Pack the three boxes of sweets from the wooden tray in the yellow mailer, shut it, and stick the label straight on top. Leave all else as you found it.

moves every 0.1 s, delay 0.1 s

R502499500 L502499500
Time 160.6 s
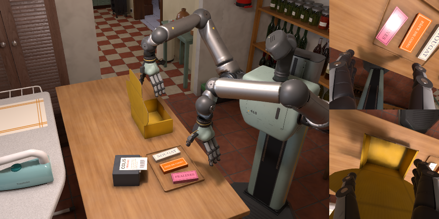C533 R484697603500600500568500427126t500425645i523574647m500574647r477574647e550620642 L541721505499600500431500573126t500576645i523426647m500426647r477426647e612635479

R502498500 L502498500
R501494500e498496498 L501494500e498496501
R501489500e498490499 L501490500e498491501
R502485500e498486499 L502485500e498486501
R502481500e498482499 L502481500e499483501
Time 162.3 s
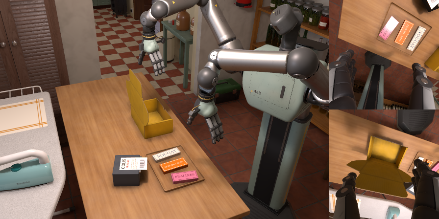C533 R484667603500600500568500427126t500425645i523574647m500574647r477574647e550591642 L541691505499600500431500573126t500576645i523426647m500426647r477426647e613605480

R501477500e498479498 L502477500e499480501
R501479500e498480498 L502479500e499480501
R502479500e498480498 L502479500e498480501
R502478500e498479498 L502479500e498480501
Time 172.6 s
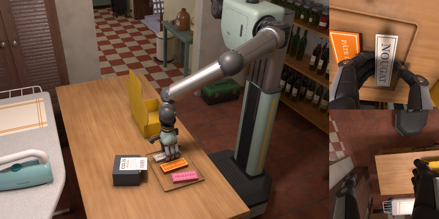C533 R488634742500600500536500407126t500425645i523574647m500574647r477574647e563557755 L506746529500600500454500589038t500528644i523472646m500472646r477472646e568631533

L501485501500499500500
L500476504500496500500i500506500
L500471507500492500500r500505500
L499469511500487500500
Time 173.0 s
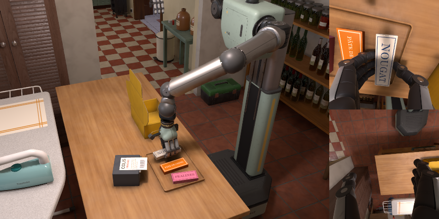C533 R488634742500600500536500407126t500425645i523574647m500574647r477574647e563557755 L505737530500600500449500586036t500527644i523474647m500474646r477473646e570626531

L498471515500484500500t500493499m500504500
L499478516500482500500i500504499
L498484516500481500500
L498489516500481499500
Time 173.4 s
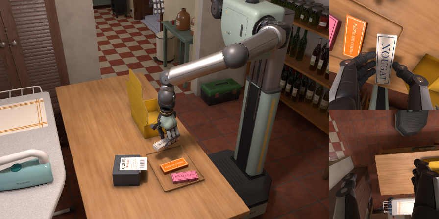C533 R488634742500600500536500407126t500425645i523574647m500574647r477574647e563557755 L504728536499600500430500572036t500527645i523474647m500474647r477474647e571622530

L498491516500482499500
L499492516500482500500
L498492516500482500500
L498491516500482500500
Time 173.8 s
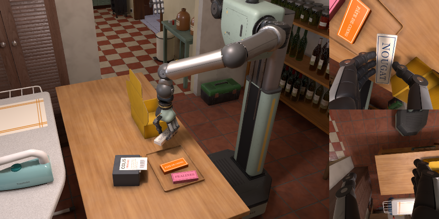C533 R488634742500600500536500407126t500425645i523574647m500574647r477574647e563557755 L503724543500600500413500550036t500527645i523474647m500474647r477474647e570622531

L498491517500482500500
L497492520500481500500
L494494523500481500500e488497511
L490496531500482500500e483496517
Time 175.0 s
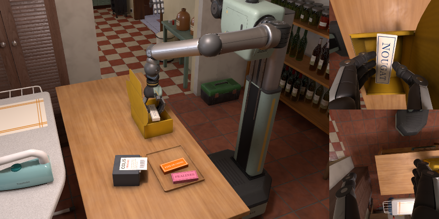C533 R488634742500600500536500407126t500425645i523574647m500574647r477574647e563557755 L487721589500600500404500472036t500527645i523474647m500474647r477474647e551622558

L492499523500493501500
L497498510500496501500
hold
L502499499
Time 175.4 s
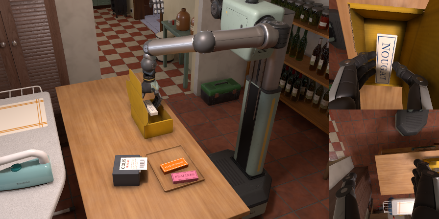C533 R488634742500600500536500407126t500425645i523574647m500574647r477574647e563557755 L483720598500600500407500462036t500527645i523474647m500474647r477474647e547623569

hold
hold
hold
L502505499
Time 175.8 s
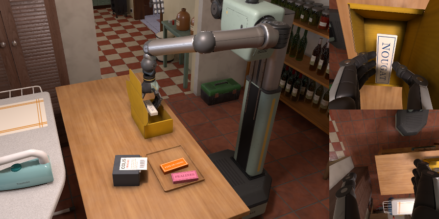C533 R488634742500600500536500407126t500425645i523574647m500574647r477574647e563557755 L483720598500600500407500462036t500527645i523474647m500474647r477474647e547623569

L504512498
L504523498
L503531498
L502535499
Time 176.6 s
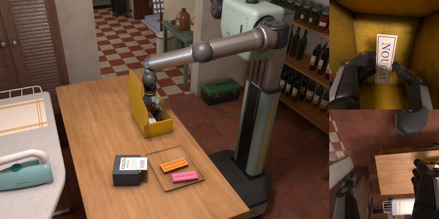C533 R488634742500600500536500407126t500425645i523574647m500574647r477574647e563557755 L484741597500600500407500463036t500527645i523474647m500474647r477474647e546636573

L502506499
L502502500
L501500500
hold
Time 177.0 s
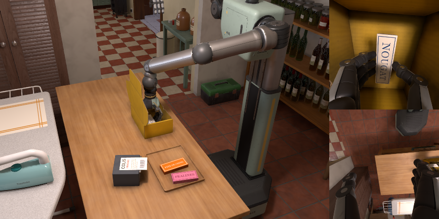C533 R488634742500600500536500407126t500425645i523574647m500574647r477574647e563557755 L484744597500600500407500462036t500527645i523474647m500474647r477474647e546638574

hold
L502498500t500494499r500504499
L502497500t500498500i500501500m500501500r500501500
L501497499t500501500i500499500m500499500r500499500
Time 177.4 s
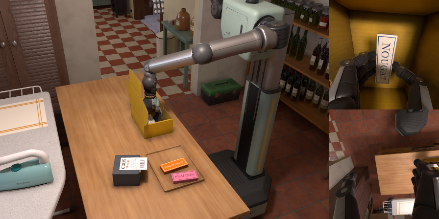C533 R488634742500600500536500407126t500425645i523574647m500574647r477574647e563557755 L484744597500600500407500463036t500528645i523474647m500474647r477474647e546638574

L501496499
L502493500t500501500i500499500m500499500r500499500
L502488500i500499500m500499500r500499500
L502478499t500504500i500496500m500496500r500496500
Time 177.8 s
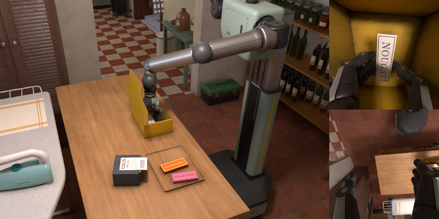C533 R488634742500600500536500407126t500425645i523574647m500574647r477574647e563557755 L484742597500600500407500463038t500529645i523473647m500473647r477473647e546637573

L502468498t500507500i500493500m500493500r500493500
L504461495500498500500t500510500i500490500m500490500r500490500
L507460490500497500500
L513469477500494500500t500506500
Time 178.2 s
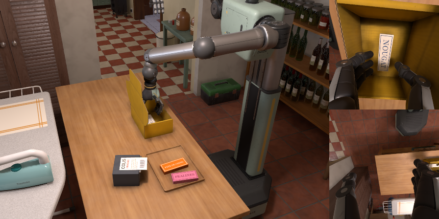C533 R488634742500600500536500407126t500425645i523574647m500574647r477574647e563557755 L485726595499600500408499460054t500536645i523465647m500465647r477464647e548627566

L520481465501490499500i500497500e514486464
L524490458501487499500e518485463
L524494454500485500500e521487463
L524497455500484500500e522495466
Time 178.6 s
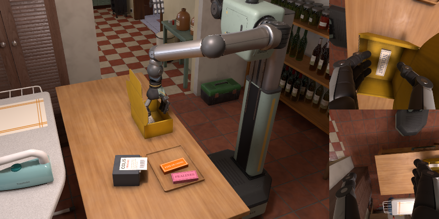C533 R488634742500600500536500407126t500425645i523574647m500574647r477574647e563557755 L493720581500600500415500447059t500539645i523462647m500463647r477462647e553622553

L524499457500483499500e522501469
L522499457500482500500e523499471
L522501458500482500500e524501472
L521499456500482500500
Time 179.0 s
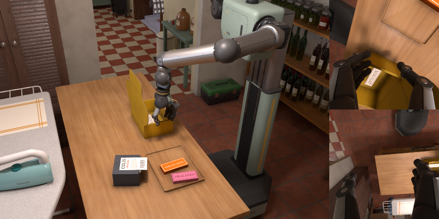C533 R488634742500600500536500407126t500425645i523574647m500574647r477574647e563557755 L503720559500600500435500424059t500539645i523462647m500463647r477462647e567620534

L521501456500482499500
L520501454500481500500
L519501454500482500500
L519502453500482500500
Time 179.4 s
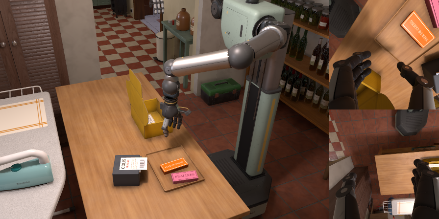C533 R488634742500600500536500407126t500425645i523574647m500574647r477574647e563557755 L511721540500600501458500409059t500539645i523462647m500463647r477462647e578621524

L519502453500482500500
L519502453500481500500
L518502454499482500500
L519502454499482499500
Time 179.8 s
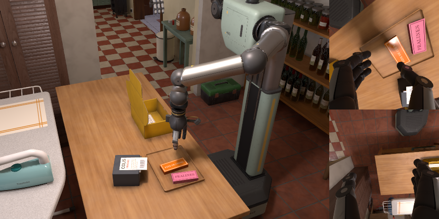C533 R488634742500600500536500407126t500425645i523574647m500574647r477574647e563557755 L519722519500600500485500401059t500539645i523462647m500463647r477462647e588623518

L518502455500482500500e512501493
L518502455500482500500
L517501457500484500500
L513501467499487500500
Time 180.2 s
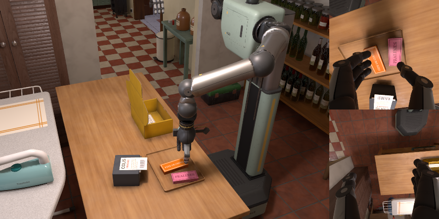C533 R488634742500600500536500407126t500425645i523574647m500574647r477574647e563558754 L525723501500600501508501400059t500539645i523462647m500463647r477462647e592624516

L510501478499491500500
L505500490500496500500
hold
hold
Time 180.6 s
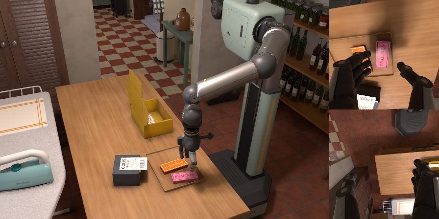C533 R488634741500600500536500407126t500425645i523574647m500574647r477574647e563558754 L528724493500600501520501402059t500539645i523462647m500463647r477462647e594625515

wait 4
L501499501
hold
L501499501
hold
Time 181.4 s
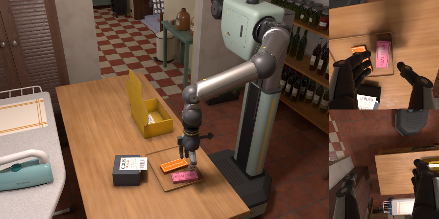C533 R488634742500600500536500407126t500425645i523574647m500574647r477574647e563558754 L528724493500600501519501402059t500539645i523462647m500463647r477462647e594625515

hold
L498505501t500499500i500501500m500501500r500501500
L494513501t500495500i500502500m500502500r500503500
L489522501t500498500r500502500
L485528500t500497500
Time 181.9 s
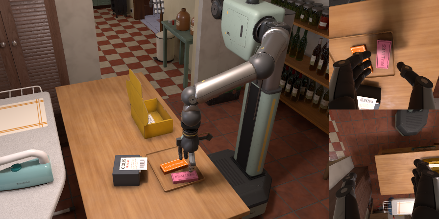C533 R488634742500600500536500407126t500425645i523574647m500574647r477574647e563558754 L526728493500600501519501402057t500538645i523463647m500463647r477464647e589628517

L487529501t500501500
L490526501
L496522501
L500518501
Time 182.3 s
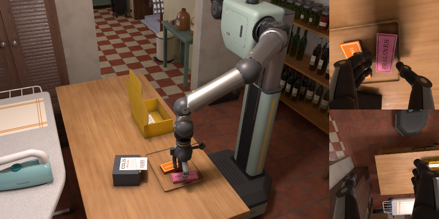C533 R488634742500600500536500407126t500425645i523574647m500574647r477574647e563558754 L521739494500600501519501402055t500537645i523464647m500464647r477464647e582635522

L501513500
L501508500
L502505500
Lt500501500
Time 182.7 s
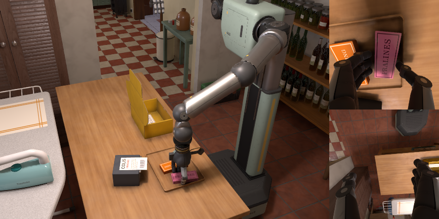C533 R488634742500600500536500407126t500425645i523574647m500574647r477574647e563558754 L520745494500600501519501402054t500536645i523464647m500464647r477465647e579639525

Lt500502500
Lr500498500
Lt500499500i500502500m500502500r500501500
Lt500496501i500505500m500505500r500505500
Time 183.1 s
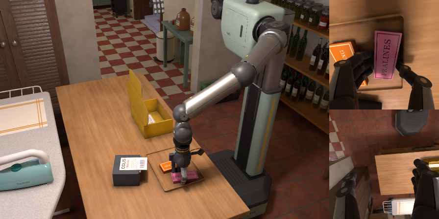C533 R488634742500600500536500407126t500425645i523574647m500574647r477574647e563558754 L520745494500600501519501402053t500535645i523464647m500464647r477466647e579640525

L502501500i500505500m500505500
L502501501t500495500i500505500m500505500r500505500
L502502502t500495500i500505500m500505500r500501500
Lt500499500i500506500m500505500
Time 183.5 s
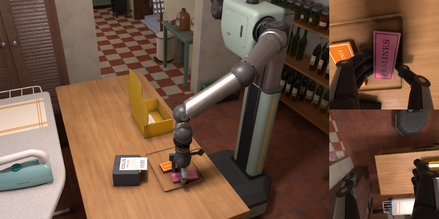C533 R488634742500600500536500407126t500425645i523574647m500574647r477574647e563558754 L520746493500600500519500402047t500533645i523469647m500469647r477469647e580640525

L501501501t500496499i500501499m500501499r500502499
Lt500493498i500502499m500502499r500504499
L502499501t500489498i500502499m500503499r500505499
L502493502500501500500t500490498i500503499
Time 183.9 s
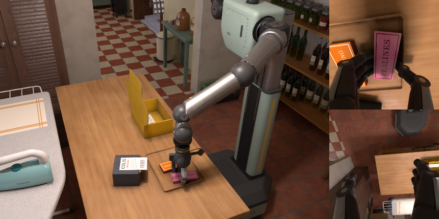C533 R488634742500600500536500407126t500425645i523574647m500574647r477574647e563558754 L520746493500600500519500402045t500533645i523470647m500470646r477470646e579640525

L501485502500502500500i500504499m500504499
L500474507500505500500m500505499r500505499
L498467514500508500500
L495465524501513500500e503475495
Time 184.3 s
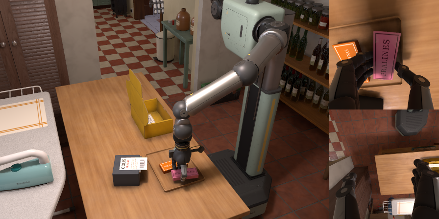C533 R488634741500600500536500407126t500425645i523574647m500574647r477574647e563558754 L520740495500600500516500401044t500531645i523470646m500470646r477470646e582636522

L493470532501517500500e501476499
L490477540500519500500
L487485547500519500500
L485489552500519500500
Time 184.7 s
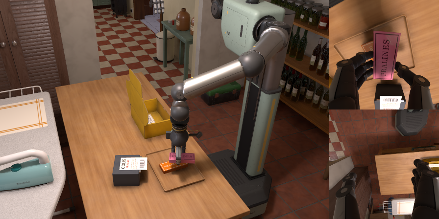C533 R488634742500600500536500407126t500425645i523574647m500574647r477574647e563557755 L516727511500600500488500401044t500531645i523470646m500470646r477470646e583625521

L485490553500519500500
L485490553501519500500
L485490553501519500500
L485491552500519500500
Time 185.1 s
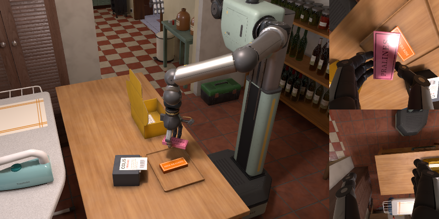C533 R488634742500600500536500407126t500425645i523574647m500574647r477574647e563557755 L509723533500600500461500408044t500531645i523470646m500470646r477470646e576622526

L484492553500519500500e474492522
L483493552501518500500
L483495550501519500500
L482498549500519500500
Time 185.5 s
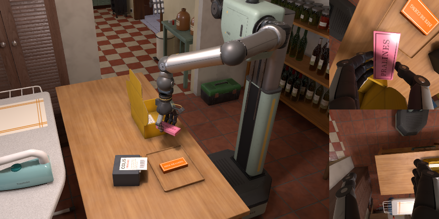C533 R488634742500600500536500407126t500425645i523574647m500574647r477574647e563557755 L502720554500600500439500421044t500531645i523470646m500470646r477470646e568620533

L481499550500519501500
L481499550500518501500
L481499549500517500500
L480499548501516500500
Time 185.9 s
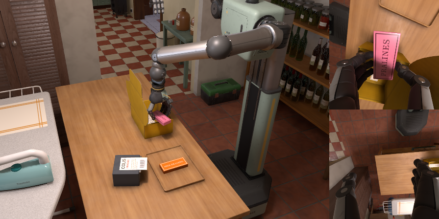C533 R488634742500600500536500407126t500425645i523574647m500574647r477574647e563557755 L494720576500600500419500441044t500531645i523470646m500470646r477470646e556620548

L480499547501514501500
L485499536500511501500
L491499524500507501500
L497499511500503500500
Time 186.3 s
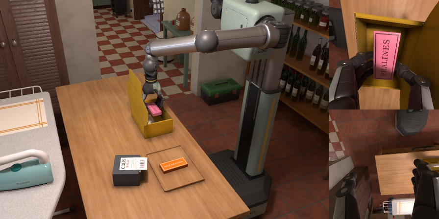C533 R488634742500600500536500407126t500425645i523574647m500574647r477574647e563557755 L485720597500600500408500461044t500531645i523470646m500470646r477470646e547621567

hold
hold
hold
hold
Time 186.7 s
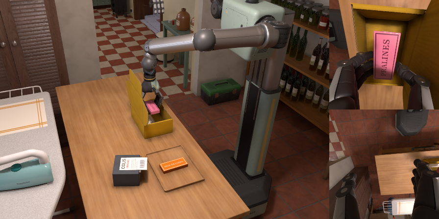C533 R488634742500600500536500407126t500425645i523574647m500574647r477574647e563557755 L484720598500600500408500462044t500531645i523470646m500470646r477470646e547621569

hold
L499503503
L497509505
L497519506
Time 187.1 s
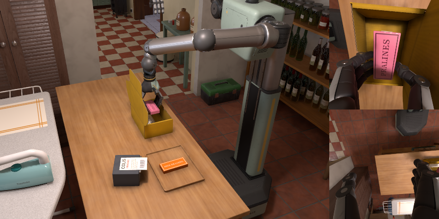C533 R488634742500600500536500407126t500425645i523574647m500574647r477574647e563557755 L483721599500600500407500462044t500531645i523470646m500470646r477470646e546623571

L498527504
L500533502
L501531501
L502526499
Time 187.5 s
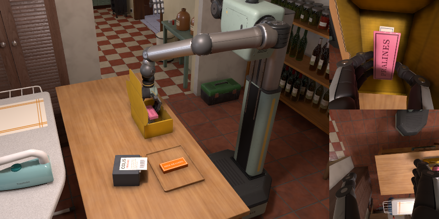C533 R488634742500600500536500407126t500425645i523574647m500574647r477574647e563557755 L482733601501600500408501462044t500531645i523470646m500470646r477470646e545632576

L502518500
L502511499
L502506499
hold
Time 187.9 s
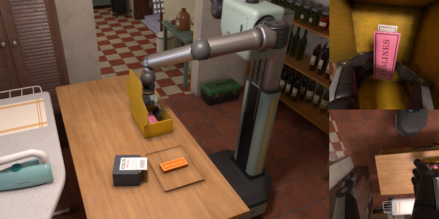C533 R488634742500600500536500407126t500425645i523574647m500574647r477574647e563557755 L482741601500600500408500462044t500531645i523470646m500470646r477470646e545636578

L502500500
hold
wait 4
L502499498
hold
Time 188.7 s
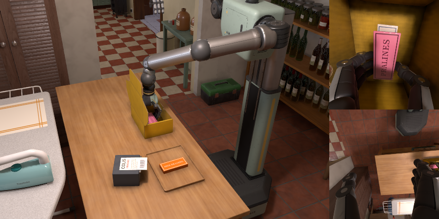C533 R488634742500600500536500407126t500425645i523574647m500574647r477574647e563557755 L482742601500600500408500462044t500531645i523470646m500470646r477470646e545636578

hold
hold
L502498500t500496499i500502500m500502500r500503500
L502497500t500501500i500501500m500501500r500501500
L502496499i500499500m500499500r500499500
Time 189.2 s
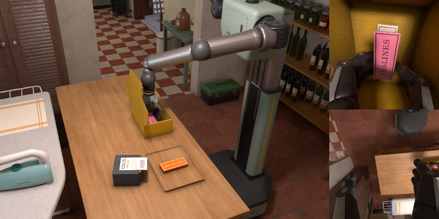C533 R488634742500600500536500407126t500425645i523574647m500574647r477574647e563557755 L482742601500600500408500462044t500531645i523470646m500470646r477470647e545636578

L502495499
L502493499t500501500i500498500m500498500r500498500
L502488500i500498500
L502477500t500505500i500495500m500495500r500495500e500483496
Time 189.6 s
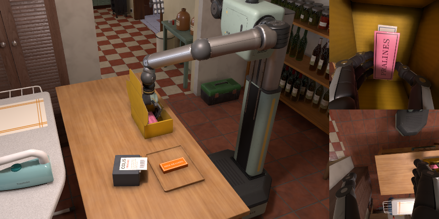C533 R488634742500600500536500407126t500425645i523574647m500574647r477574647e563557755 L482739601500600500408500462047t500533645i523468646m500468647r477468647e545635577

L502465498500501500500t500509500i500492500m500492500r500492500e500474493
L506461491500503500500t500508500
L511464482500505500500
L517476470501510500500
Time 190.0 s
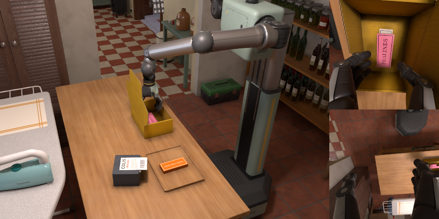C533 R488634742500600500536500407126t500425645i523574647m500574647r477574647e563557755 L484723597500600500406500466062t500540645i523461646m500461647r477461647e547622568

L522487458501513500500
L523494453500516500500
L522496453500517500500
L521498457500518500500
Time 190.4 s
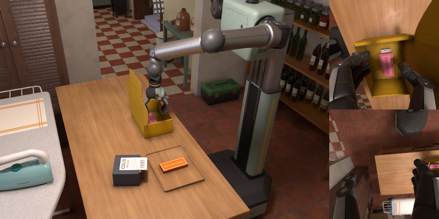C533 R488634741500600500536500407126t500425645i523574647m500574647r477574647e563557755 L492720581499600500401499485063t500541645i523460646m500461647r477461647e553617554

L520499459500519500500
L518499460500519500500
L518500458500519500500
L515500460500519500500
